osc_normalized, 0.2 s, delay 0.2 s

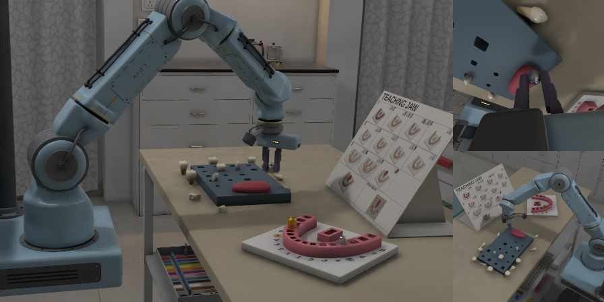R 579 145 84, 1 0 -100, 79 -62 0, 18. Base. Camera 41 -1372 494, 26 94 -23, 96 -26 3

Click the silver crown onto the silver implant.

[0.002, -0.307, 0.007, 0.003, -0.004, -0.068, 0.60, 0.000, 0.000, 0.000]
